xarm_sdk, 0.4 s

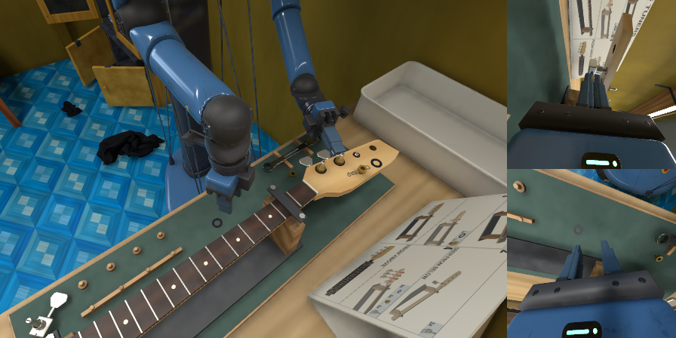R 438 -255 88, 0 1 -100, -44 90 1, 35. L 503 20 106, 90 -43 -9, 8 -4 100, 4. Base. Camera 697 -456 605, -44 44 -78, 66 75 6
right.set_servo_cartesian([437.9, -255.0, 87.9, 179.3, 0.2, -154.0])
right.set_gripper_position(320)
left.set_servo_cartesian([503.4, 20.3, 105.7, 95.3, 0.2, 64.1])
left.set_gripper_position(34)
base.move(0.0, 0.0, 0.0)

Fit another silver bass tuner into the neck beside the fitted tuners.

right.set_servo_cartesian([432.7, -287.9, 67.7, 180.0, 0.0, -152.8])
left.set_servo_cartesian([506.8, 18.2, 113.1, 90.2, 0.0, 64.1])
left.set_gripper_position(0)
base.move(0.1, -0.1, 0.0)
